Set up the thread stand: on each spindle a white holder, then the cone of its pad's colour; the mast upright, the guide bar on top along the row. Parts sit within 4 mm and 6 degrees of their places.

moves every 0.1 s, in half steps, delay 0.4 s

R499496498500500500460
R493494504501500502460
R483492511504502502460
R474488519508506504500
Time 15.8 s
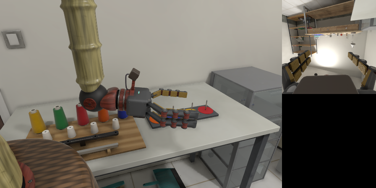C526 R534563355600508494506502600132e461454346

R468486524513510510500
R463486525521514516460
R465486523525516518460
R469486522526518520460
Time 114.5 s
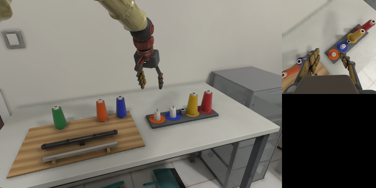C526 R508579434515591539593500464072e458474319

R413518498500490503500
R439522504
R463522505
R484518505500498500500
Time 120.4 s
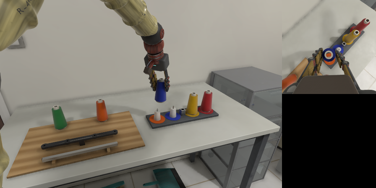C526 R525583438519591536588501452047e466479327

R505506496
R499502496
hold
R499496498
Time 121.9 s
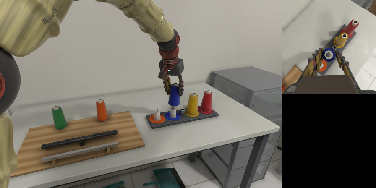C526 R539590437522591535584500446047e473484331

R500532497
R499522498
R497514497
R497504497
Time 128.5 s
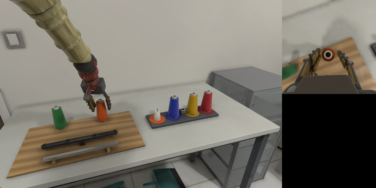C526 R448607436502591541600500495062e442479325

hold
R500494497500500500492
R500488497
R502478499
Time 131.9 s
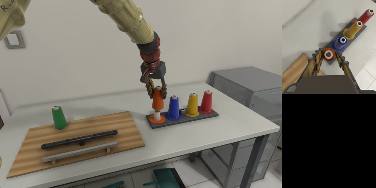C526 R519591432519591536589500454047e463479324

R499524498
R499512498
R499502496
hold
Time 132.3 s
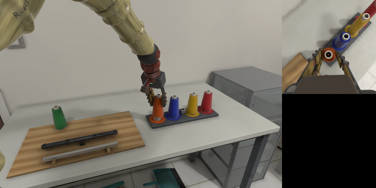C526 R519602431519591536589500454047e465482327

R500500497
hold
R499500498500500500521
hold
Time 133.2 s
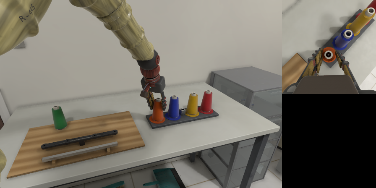C526 R519606431519591536589500454049e466483329

R498484494
R494472489
R481460480
R468456467500498500500
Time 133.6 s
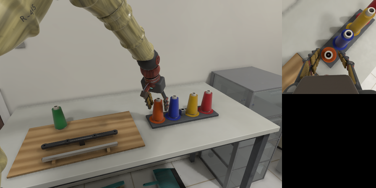C526 R519606432519591536589500454068e466483329

R460464460500490500500
R460478463500480500500
R465490469501472502500
R470494476501466502500
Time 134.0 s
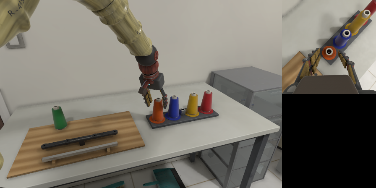C526 R516600429519591536589500454068e464480325

R471494477500462500500
R473496476500462500500
R473496476501462502500
R471496477501462502500
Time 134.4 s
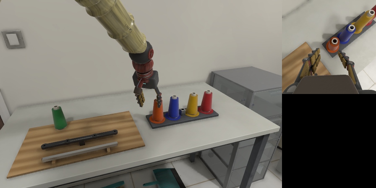C526 R508596421512591539595500469068e459476316

R471496477502462499500
R473498476502462499500
R473498476500462500500
R473498476501462502500
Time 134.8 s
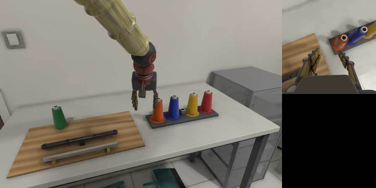C526 R502596417501591542600501497068e459475312

R473500476501462502500
R473500476501462502500
R471500477500462500500
R471502474500464500500
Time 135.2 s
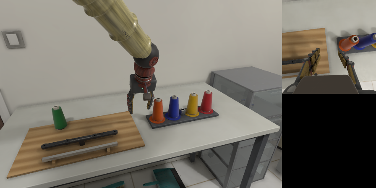C526 R496596412489591541597500526068e458475309

R471502474501464502500
R473500476501462502500
R473500476501462502500
R473502476500462500500
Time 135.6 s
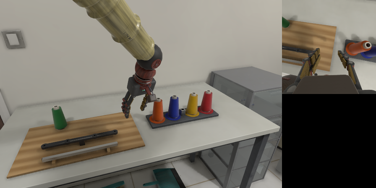C526 R490597407478591536586500552068e459476308

R473502476500462500500
R473500476501462502500
R473500476501464502500
R473502476501464502500
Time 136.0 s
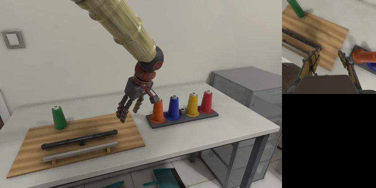C526 R485598402468590529568500574068e459477309

R471502474500462500500
R471502474500462500500
R473500476501462502500
R474500475501464502500
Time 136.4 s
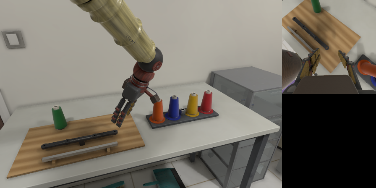C526 R479599398461590520545500590068e460478310

R474500475500464500500
R471502474500462500500
R473502476500462503500
R473502476500464503500
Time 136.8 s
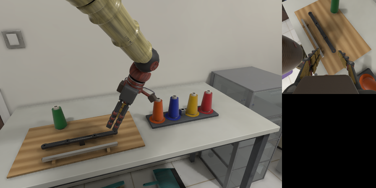C526 R473600393456590508517500599068e460478312

R471502474500466500500
R469504471500470500500
R467508473500480500500
R473512476500490500500
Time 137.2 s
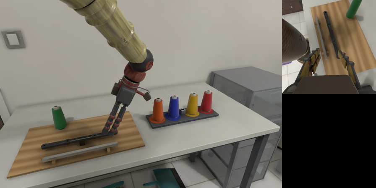C526 R468601388455589495489500599068e459479314

R480508482
R488504492
R495502497
R497502497
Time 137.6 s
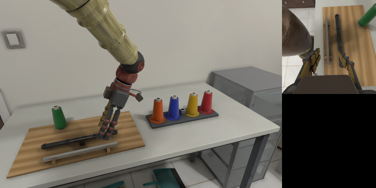C526 R461603382457589487471500596068e456479314

hold
hold
hold
R495506494500500500472
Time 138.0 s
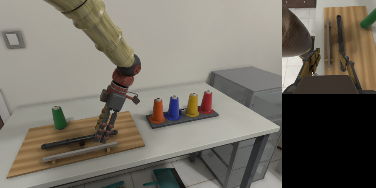C526 R459605381457589486470500595068e455479314

R489516493
R482530491
R478540489500502500500
R478544489
R480538491
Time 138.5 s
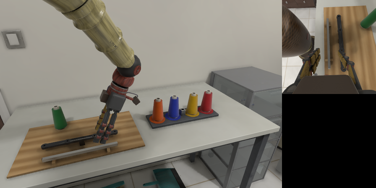C526 R459605381457589486470500595068e455479314

R484528493
R487522493
R491516495
R492510496
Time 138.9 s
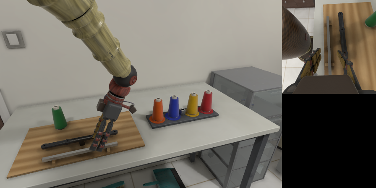C526 R455614379456589486471500596059e456482317

hold
hold
hold
R499500498500500500460
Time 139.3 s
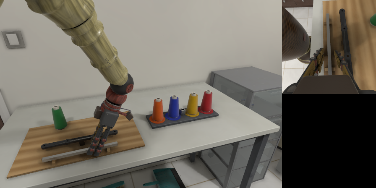C526 R452620378457589486471500596040e455484319

Re499508496
hold
hold
hold
hold
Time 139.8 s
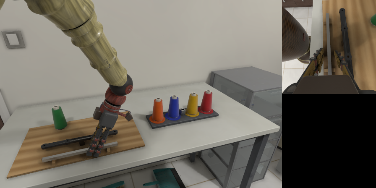C526 R451621378457589486471501596040e455484319

hold
hold
hold
hold
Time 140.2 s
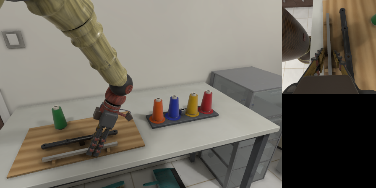C526 R452621378457589486471501596030e455484319

hold
hold
R499492498
R499486498
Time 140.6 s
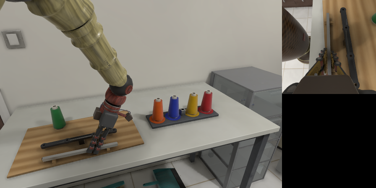C526 R451621378457589486471501596011e455484319

R499476498
R499470496
R499472496
R500482497
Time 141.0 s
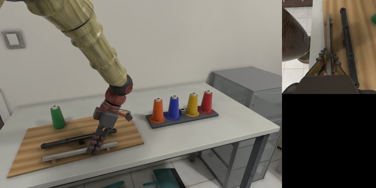C526 R451620378457589486471500596011e455484318

R500488500
hold
R499494498
hold
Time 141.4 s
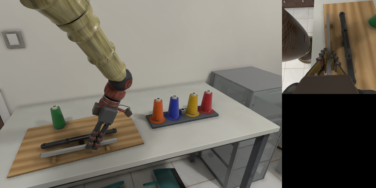C526 R451615378457589487471500596011e454482316

hold
hold
R500484497
R502468499
R507446502502500499500
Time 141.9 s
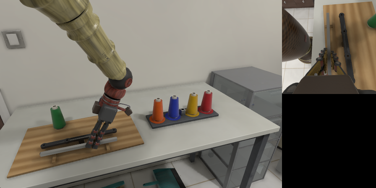C526 R451614378457589486471500596011e454482315

R513430507502500493500
R525418515505500483500
R536412522508500475500
R546416527509500470500
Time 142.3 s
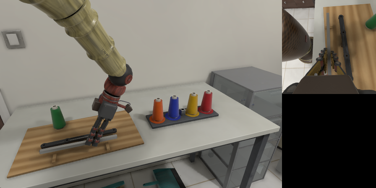C526 R452610378457589487471500596011e453480314

R552422529509500467500
R558430536511500466500
R562434538509500464500
R566438539509500464500
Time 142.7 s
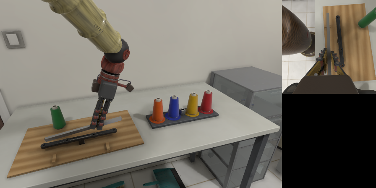C526 R458593382470595491471499596011e449475304

R568440542511500466500
R571444543511502466500
R571448543509502464500
R572450544511500463500
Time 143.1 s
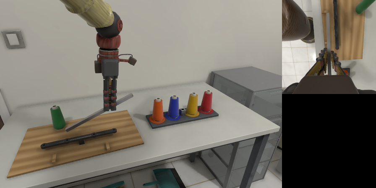C526 R471578390496600498471500596011e446471298

R572450544511500463500
R575452545512500464500
R576454546511500466500
R576458546509500464500
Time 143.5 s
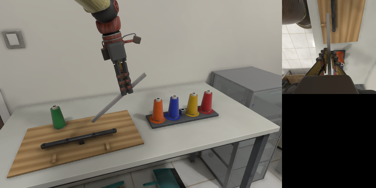C526 R487567400521598505472501596011e445470298

R576458546511500463500
R576460546511500463500
R576460546511500463500
R578464548509502464500
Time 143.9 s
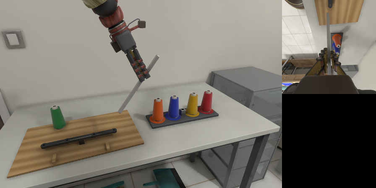C526 R503556410545588513472501596011e446470302

R580468548509500464500
R582472550511500463500
R582478550509500464500
R582490550507500471500
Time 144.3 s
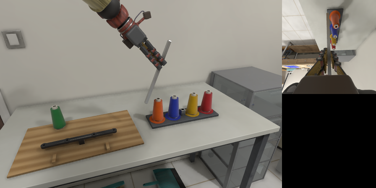C526 R520548421567572518473501596011e448473308

R578506548505500481500
R564526538504500489500
R544540526
R524544511
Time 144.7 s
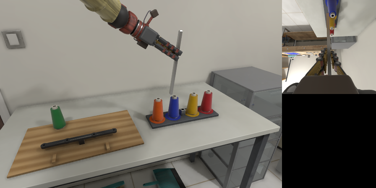C526 R537543432583552522474502597011e451477318

R510538502
R502524499
R500512497
R500506497
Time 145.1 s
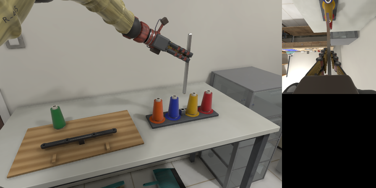C526 R550549440586546522474501597011e457484329

hold
hold
R497496497
hold
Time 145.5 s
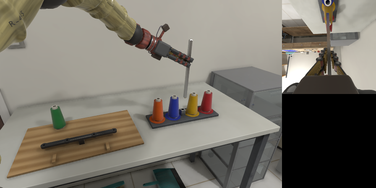C526 R551554441586546523474501597011e458486331

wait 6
R497508497
R496524498
R496544501
R496554501
R496550498500498500500
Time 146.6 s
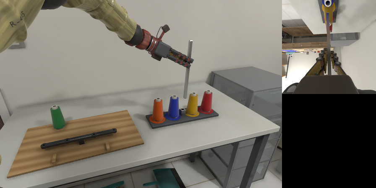C526 R551555441586546523474501597011e458487331

R497536497
R497520497
R497512497
R497508497
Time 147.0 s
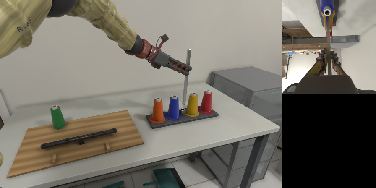C526 R550566441586546523474501597011e459490334

R497508497
R500506497
R500504497
R500502497
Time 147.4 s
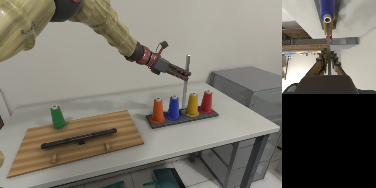C526 R550571441586546523473501596011e460492335

hold
hold
R497494497
hold
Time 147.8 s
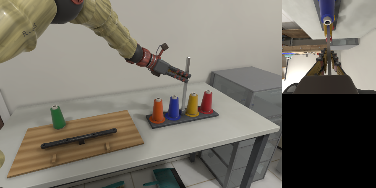C526 R550573441585546523473501596011e460493336

hold
hold
R497494497
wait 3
R499506496
R497514497
R497520497
R497518497
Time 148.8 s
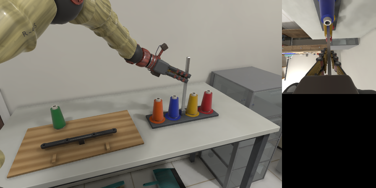C526 R550573441586546523473501596011e460493336

R500514497
R500508497
hold
R497498497
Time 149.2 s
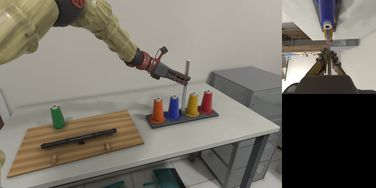C526 R550577441586546523473501596011e460494337

hold
hold
hold
hold
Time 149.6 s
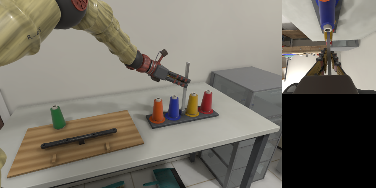C526 R550579441586546524473501596011e461495338

R497498497500500500527
hold
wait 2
R500498497
R500496497
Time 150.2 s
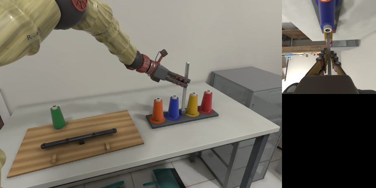C526 R550579441586546524473501596011e460496338

hold
hold
hold
hold
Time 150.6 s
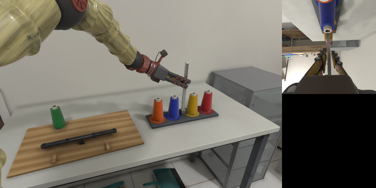C526 R550579441586546523473501596022e460496338

R492496496
R480496491
R459496484
R437496477
